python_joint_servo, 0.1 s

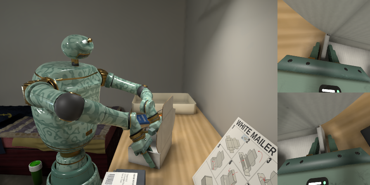R joints 104 27 -118 102 71 -70 112, 584 -118 25, 52 0 -85, 0 -100 0, 28. L joints 79 28 -85 99 68 -93 102, 590 104 25, 52 0 -85, -1 -100 -1, 28. Torso joints 253. Base. Camera 786 -781 502, -36 90 -23, 93 37 -1
right.servo_j([1.823, 0.468, -2.058, 1.779, 1.237, -1.230, 1.955])
right.gripper.move(0.028)
left.servo_j([1.385, 0.495, -1.481, 1.729, 1.182, -1.627, 1.774])
left.gripper.move(0.028)
torso.move(0.253)
base.move(0.000, 0.000, 0.000)

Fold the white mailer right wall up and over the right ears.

right.servo_j([1.824, 0.469, -2.059, 1.788, 1.221, -1.237, 1.971])
right.gripper.move(0.034)
left.servo_j([1.381, 0.501, -1.483, 1.741, 1.165, -1.624, 1.782])
left.gripper.move(0.034)
